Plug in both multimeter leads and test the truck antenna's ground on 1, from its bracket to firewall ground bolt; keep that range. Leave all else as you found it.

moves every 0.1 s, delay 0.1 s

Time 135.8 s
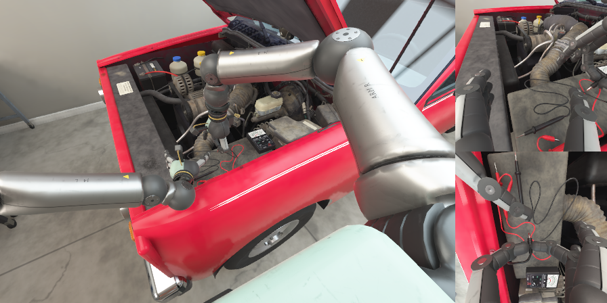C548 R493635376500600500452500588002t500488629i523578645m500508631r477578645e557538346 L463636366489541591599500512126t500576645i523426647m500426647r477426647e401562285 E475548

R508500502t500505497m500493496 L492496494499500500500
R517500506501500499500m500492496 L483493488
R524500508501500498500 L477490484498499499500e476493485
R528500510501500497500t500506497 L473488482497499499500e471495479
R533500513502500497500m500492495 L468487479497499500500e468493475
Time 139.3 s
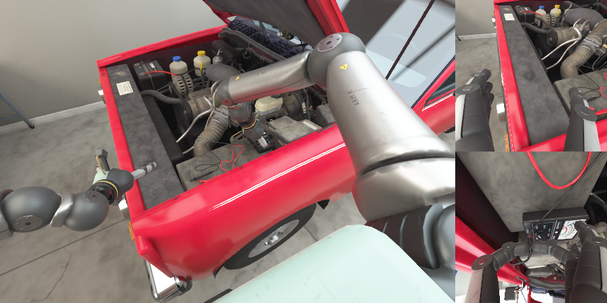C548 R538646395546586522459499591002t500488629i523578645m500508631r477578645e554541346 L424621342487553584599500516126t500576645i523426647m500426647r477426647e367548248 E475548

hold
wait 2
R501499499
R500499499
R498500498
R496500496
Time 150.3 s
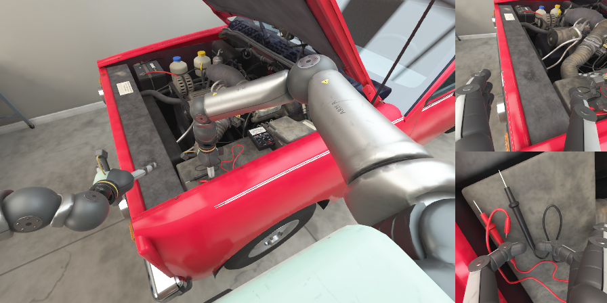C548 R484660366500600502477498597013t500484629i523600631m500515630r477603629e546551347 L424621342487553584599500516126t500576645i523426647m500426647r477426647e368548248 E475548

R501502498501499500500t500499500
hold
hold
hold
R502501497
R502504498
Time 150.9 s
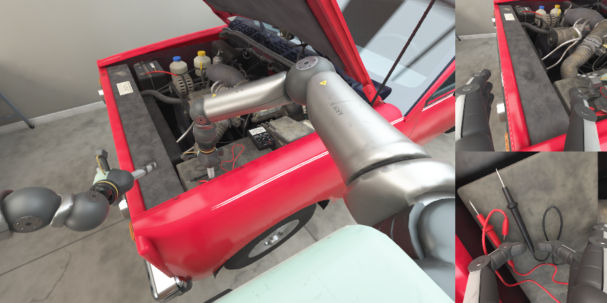C548 R484661366500600502476498597013t500484629i523600631m500515630r477603629e546551347 L424621342487553584599500516126t500576645i523426647m500426647r477426647e368548248 E475548

R501499499500500500500t500498499
R501497497
hold
Rt500499500
Rt500499501
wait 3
R502500497
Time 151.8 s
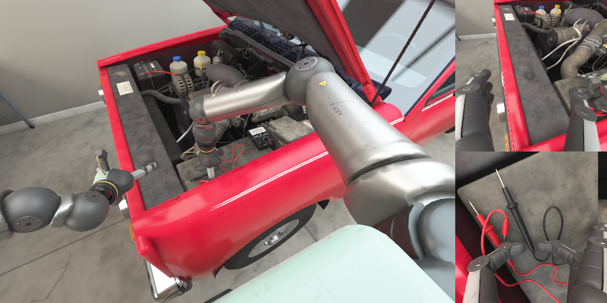C548 R484661366500600501476499597014t500484629i523600631m500515630r477603629e546551347 L424621342487553584599500516126t500576645i523426647m500426647r477426647e368548248 E475548

R502501497
Ri500502498m500499500
Rt500504500m500496500
Rt500505500m500495500
Rm500495500
Rt500504500m500495500
R501500499t500498500m500495500
Rt500500499m500497498r500499501
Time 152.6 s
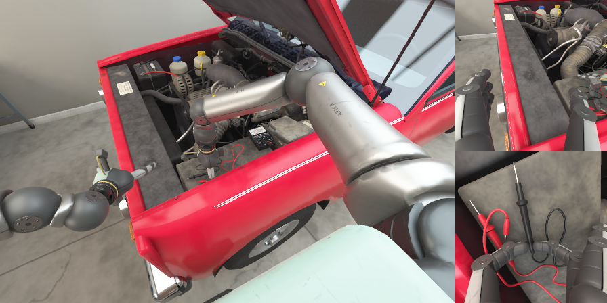C548 R484661366500600501476499597005t500488629i523600632m500510631r477603629e546552347 L424621342487553584599500516126t500576645i523426647m500426647r477426647e367548248 E475548

R501501499t500503498i500501499m500494496r500496504
Rt500506497i500497503m500492495r500494505
Ri500494505r500494505
Ri500493505r500494505
Ri500494505r500494505
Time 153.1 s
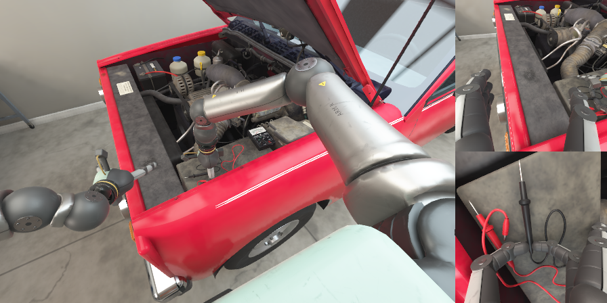C548 R484661366500600501476499597004t500488629i523596635m500509630r477597634e546552347 L424621342487553584599500516126t500576645i523426647m500426647r477426647e367548248 E475548

Ri500495504r500493505
Ri500493504
Ri500495503
R501501498500500500500r500494504
R501500499
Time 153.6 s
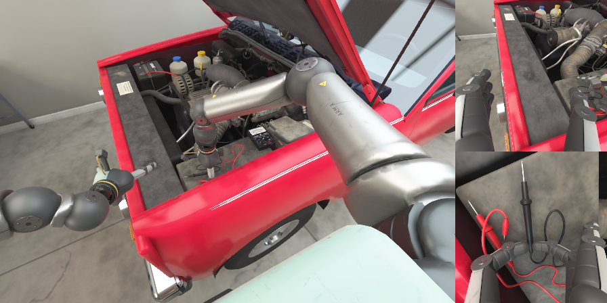C548 R484661366499600503476497597004t500488629i523591639m500509631r477592638e546552347 L424621342487553584599500516126t500576645i523426647m500426647r477426647e367548248 E475548

R500500501
R500500503500500500500
R500500503i500496503m500491495
R500500503t500504497i500503498m500493496r500499500
Rt500500499i500509494m500499498r500503498
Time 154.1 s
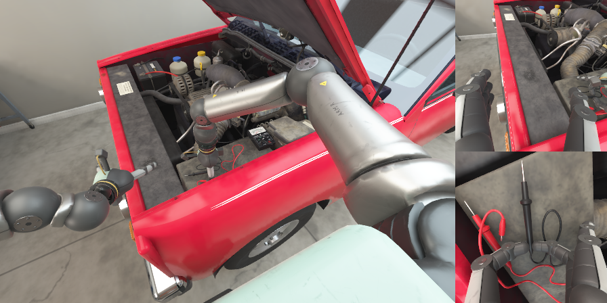C548 R483661368499600504476496597004t500488629i523587642m500509631r477588641e546552347 L424621342487553584599500516126t500576645i523426647m500426647r477426647e367548248 E475548

Rt500496500i500515489m500505500r500511492
Ri500510493m500506500r500510493
Rt500496500m500506501r500511491
Ri500504496r500508493
Ri500504496m500501500r500505496
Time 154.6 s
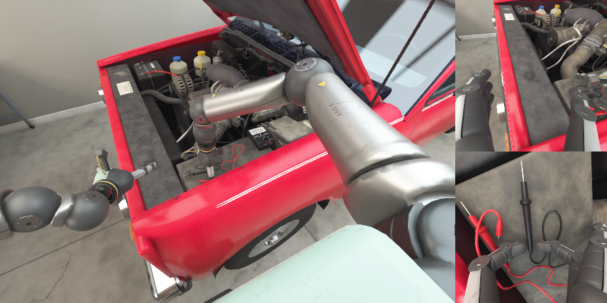C548 R483661368499600503476497597013t500484629i523599633m500515631r477599632e546552347 L424621342487553584599500516126t500576645i523426647m500426647r477426647e367548248 E475548

hold
R501500499
R501502500
R501502500
hold
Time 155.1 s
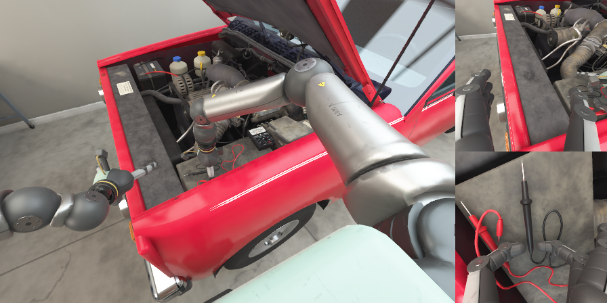C548 R483662368499600503476497597014t500483628i523602629m500515631r477603629e545552347 L424621342487553584599500516126t500576645i523426647m500426647r477426647e367548248 E475548

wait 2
R501500498
R501501499
R501502499
Rt500502501m500498500
Rt500505501m500495500
hold
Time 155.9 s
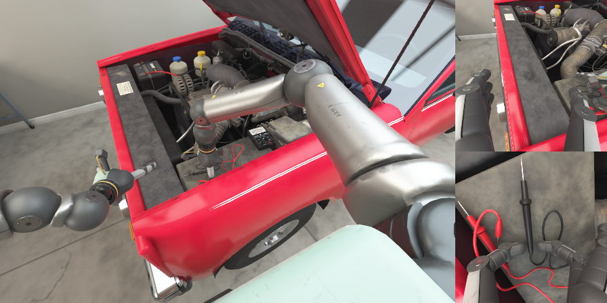C548 R483662368499600503476497597013t500484628i523602629m500514630r477603629e545552347 L424621342487553584599500516126t500576645i523426647m500426647r477426647e367548248 E475548

Rm500495500
R501501499t500498501m500498500
Rt500500499i500499501m500497499
Rt500502499i500497503m500494497r500497503
Rt500504498i500494505m500492495r500493506
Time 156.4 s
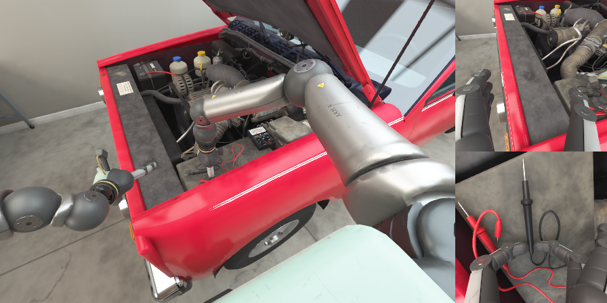C548 R483662368499600503476497597006t500487628i523602630m500510630r477602630e545552347 L424621342487553584599500516126t500576645i523426647m500426647r477426647e367548248 E475548

Ri500494505m500492496r500493506
Ri500494505r500493505
Ri500494505r500493505
Rt500502499i500493505m500496498
Rr500493505
R501500498i500496503r500495504
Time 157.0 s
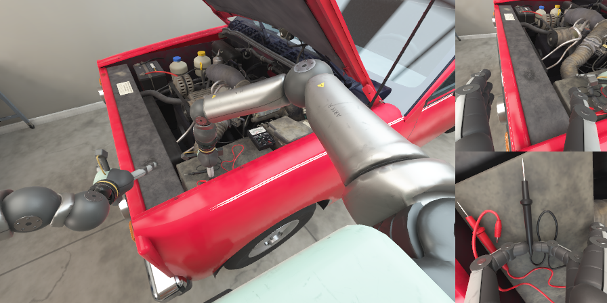C548 R483662368499600504476496597004t500487628i523595635m500509630r477595635e545552347 L424621342487553584599500516126t500576645i523426647m500426647r477426647e367548248 E475548

R501497498t500503499i500496503r500497502
R501494498i500497502r500499500
R501491499i500499500r500502498
R500489501
R499487503
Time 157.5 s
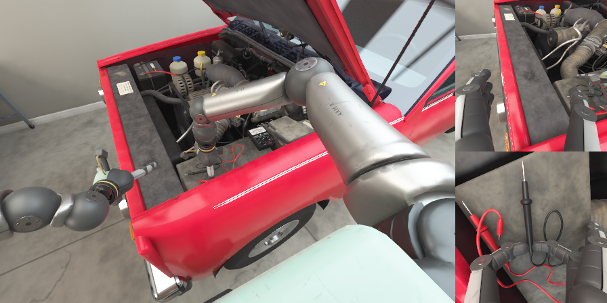C548 R483659368499600503476497597005t500487628i523591638m500509630r477590639e546551347 L424621342487553584599500516126t500576645i523426647m500426647r477426647e367548248 E475548

R497487505500498500500
R495490508501492500500
R494494511502488501500
R494496513503486501500
R494497514503485501500
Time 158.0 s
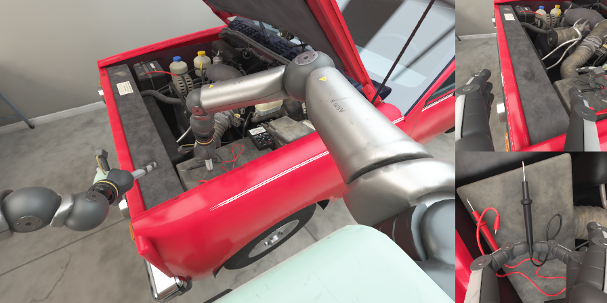C548 R481655372498600504467495594004t500487628i523592637m500509630r477591639e544548347 L424621342487553584599500516126t500576645i523426647m500426647r477426647e367548248 E475548

R493498514503485502500
R493498514503486502500e489496498
R493498514503486501500e488496498
R493498513503487501500
R495501510502489501500
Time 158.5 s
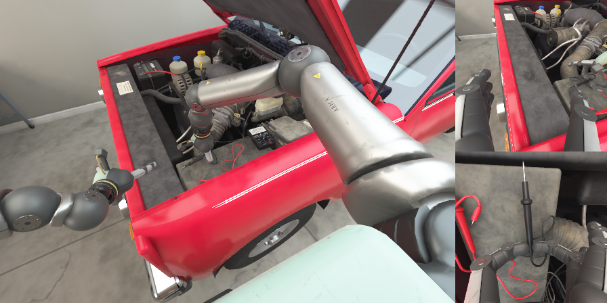C548 R476653382494599509440489579004t500487628i523592637m500509630r477591639e540546346 L424621342487553584599500516126t500576645i523426647m500426647r477426647e367547248 E475548

R497504508502491501500
R499507504
R500509501
R501509499
R501507499
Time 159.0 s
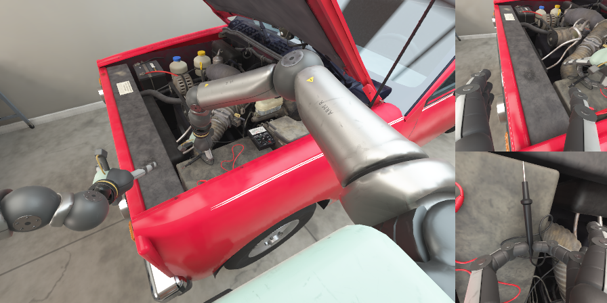C548 R474657385492599510433487573004t500487628i523592637m500509630r477591639e538548346 L424621342487553584599500516126t500576645i523426647m500426647r477426647e367547248 E475548

hold
hold
hold
R501498497
R502498495499500501500
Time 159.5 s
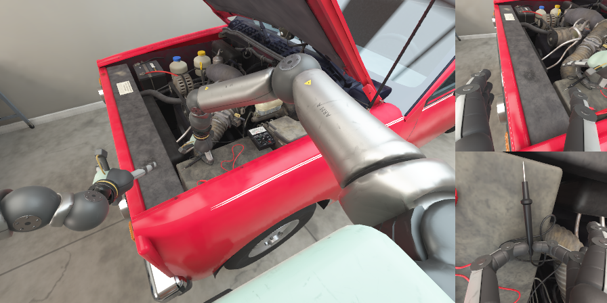C548 R474659384492599510433487573004t500487628i523592637m500509630r477591639e538549346 L424621342487553584599500516126t500576645i523426647m500426647r477426647e367547248 E475548

R503500495
R503502495
hold
hold
R501499499
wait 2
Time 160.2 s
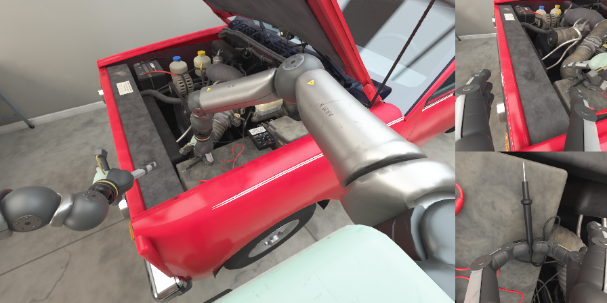C548 R475659383491599509433487573004t500487628i523592637m500509630r477591639e540549346 L424621342487553584599500516126t500576645i523426647m500426647r477426647e368547248 E475548

R501501499
R501502499500499499500
R501503499
R501502499500500500500
R501502498
R501502498
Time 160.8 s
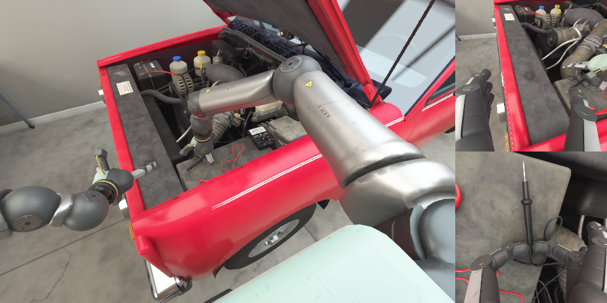C548 R475661383492599509432488573004t500487628i523592637m500509630r477591639e539550346 L424621342487553584599500516126t500576645i523426647m500426647r477426647e368547248 E475548

R501503498
R501499499
Rt500503499i500498502m500494497
Ri500497502m500495498r500504497
Ri500498501r500505496
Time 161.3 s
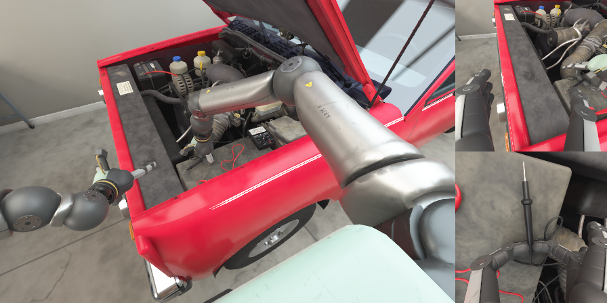C548 R475661383492599509432488573004t500488628i523592637m500510630r477591639e539551346 L424621342487553584599500516126t500576645i523426647m500426647r477426647e367547248 E475548

hold
Ri500502499r500505496
Rt500502499i500503499m500496498r500507495
R500499499t500499500i500506496m500500499r500507494
Rt500496500i500508493m500504500
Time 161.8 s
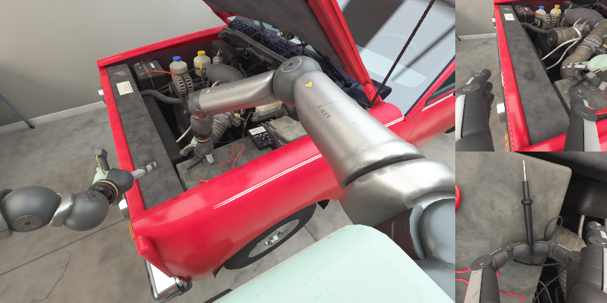C548 R475661383492599509432488573005t500487628i523595636m500510630r477595636e539551346 L424621342487553584599500516126t500576645i523426647m500426647r477426647e367547248 E475548

Rt500495501i500505496m500506501
R501499498t500495501m500506501r500505496
Rt500496501r500505496
Rt500496501i500504496m500501500
Ri500504496r500504497
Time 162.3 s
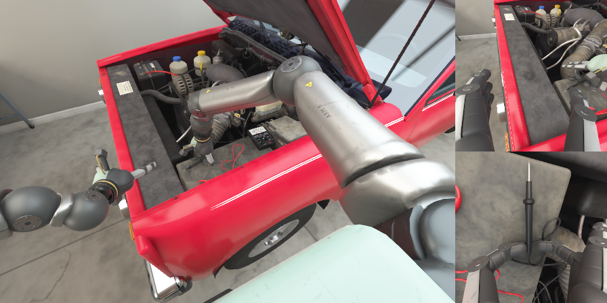C548 R475661383492599509432488573016t500483628i523599632m500516631r477597634e539551346 L424621342487553584599500516126t500576645i523426647m500426647r477426647e367547248 E475548

Rr500504496
Ri500503498r500504496
hold
R501496499i500504496
R501489499
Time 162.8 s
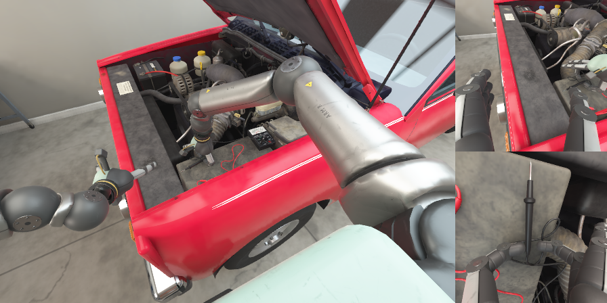C548 R475661383492599509432488573017t500481629i523600631m500516631r477602630e539550346 L424621342487553584599500516126t500576645i523426647m500426647r477426647e368547248 E475548

R501482498t500500501i500502498
R501478497t500501500
R498479492500497500500t500502500
R493483485500489500500
R489489478500482500500t500498500m500503500
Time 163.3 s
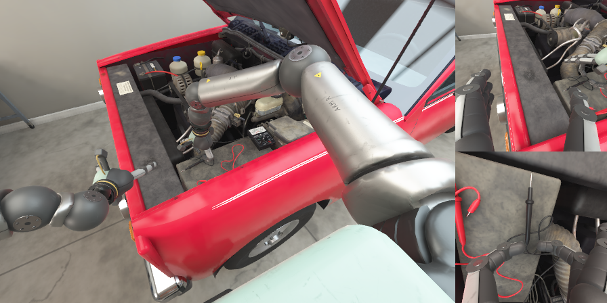C548 R474651380491599508427488567016t500482629i523603629m500516631r477602629e541544346 L424621342487553584599500516126t500576645i523426647m500426647r477426647e367547248 E475548

R488493474500479500500t500493500m500507500e493491498
R487494473500479500500t500490500m500510500e493491498
R488494473500480500500t500488501m500511500e492493498
R488494473500480500500t500488502m500512502e490492497
R489495475500482500500t500488506m500512506
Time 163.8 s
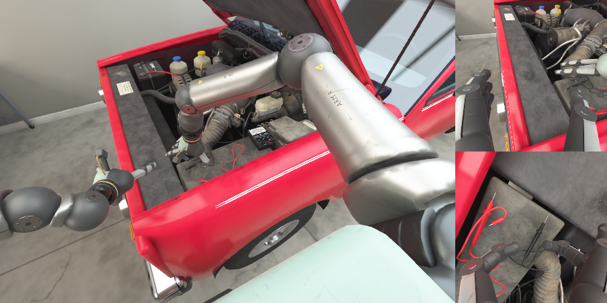C548 R466648366489599505407488535040t500470630i523603629m500528631r477602629e538539345 L424621342487553584599500516126t500576645i523426647m500426647r477426647e367548248 E475548

R490495478500483500500t500488510m500512510
R491496481499485500500t500488513m500511513
R493496482499487500500t500488510m500511510
R494496486500490501500t500491506
R496497490500493501500
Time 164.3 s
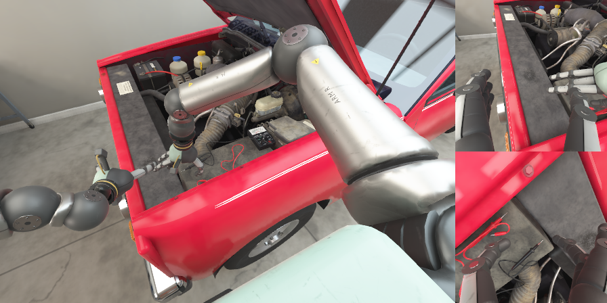C548 R461646356488599501401488509077t500452644i523603629m500547646r477602629e535536344 L424621342487553584599500516126t500576645i523426647m500426647r477426647e368547248 E475548

Rm500501500
hold
hold
hold
R501504499
R501508499
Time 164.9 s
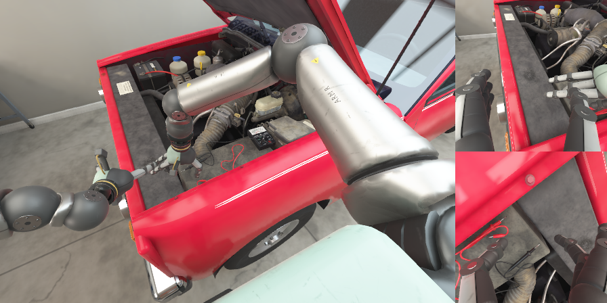C548 R461646355487599500401487506080t500450645i523603629m500548646r477602629e535537344 L424621342487553584599500516126t500576645i523426647m500426647r477426647e367547248 E475548

R502510500501500499500
R502511500
R501511499
R501510499
R501508500
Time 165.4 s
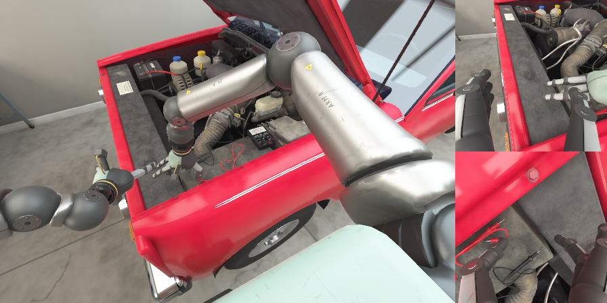C548 R461651355488599501401488506080t500451645i523603629m500548646r477602629e533540344 L424621342487553584599500516126t500576645i523426647m500426647r477426647e368547248 E475548

R501506499e494503499
R501503499
hold
hold
hold
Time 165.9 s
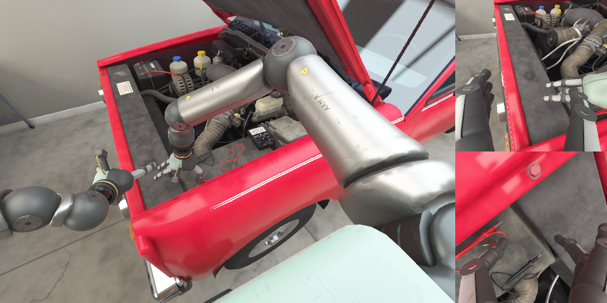C548 R461654355488599501401488506080t500451645i523603629m500548646r477602629e532541344 L424621342487553584599500516126t500576645i523426647m500426647r477426647e368548248 E475548

R501500499500499500500
R501502499
R501503499
R501503499500500501500
R501503499
R501504499
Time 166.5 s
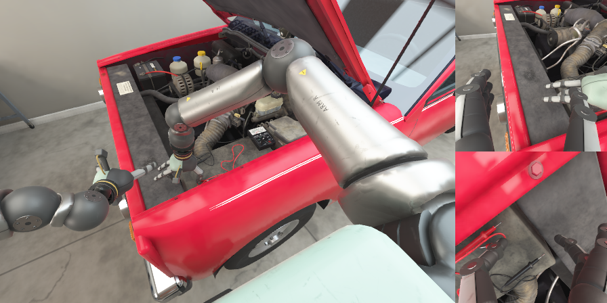C548 R461656355488599501401488505079t500451645i523603629m500548646r477602629e532542344 L424621342487553584599500516126t500576645i523426647m500426647r477426647e368548248 E475548

R501499499
hold
Rt500499500
hold
hold
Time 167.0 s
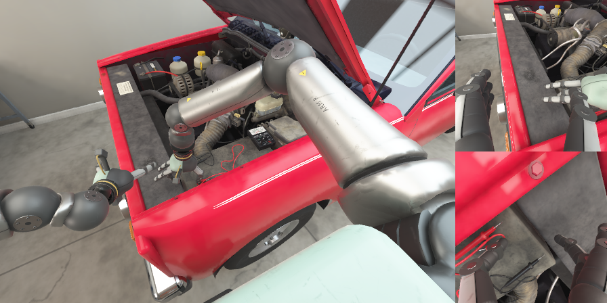C548 R461656355488599501401488505080t500450645i523603629m500548646r477602629e532542344 L424621342487553584599500516126t500576645i523426647m500426647r477426647e368548248 E475548

hold
hold
hold
R500500502500501500500
R499500505500503500500
